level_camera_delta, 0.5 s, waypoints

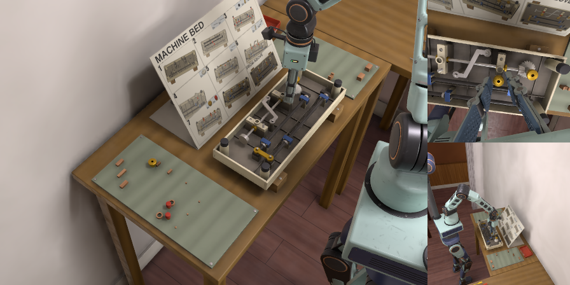R 199 987 930, 0 100 0, 24 0 97, 30. Base. Camera 1093, -1 79 61, 100 1 0

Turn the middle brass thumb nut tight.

R500500500499393499500 B500500500
